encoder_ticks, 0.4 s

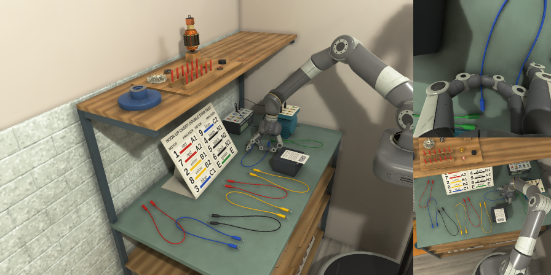R joints 37 62 28 85 -37 47 -26, 660 -151 7, 4 15 -99, 98 18 7, 0, tips 0 -12 158, 30 97 175, 0 6 161, -30 110 169. Torso joints 848. Base. Camera 160 1200 910, 47 -73 -49, -86 -51 -6
2468,2750,2367,3012,1627,2585,1751,0,0,-12,158,30,97,175,0,6,161,-30,110,169,848,0,0,2048

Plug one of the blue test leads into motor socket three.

2464,2755,2363,3003,1624,2600,1745,21,0,-24,159,30,122,159,0,22,160,-30,124,157,848,0,0,2048
